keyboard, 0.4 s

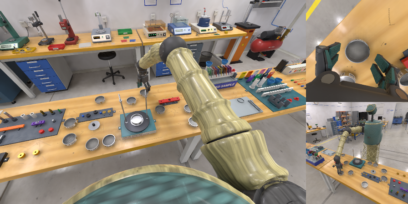R -84 713 857, 0 100 -2, 73 -1 -68, 94. Base. Head -15 46. Camera 782, 0 72 69, 100 0 0

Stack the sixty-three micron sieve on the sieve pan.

> f5 w1
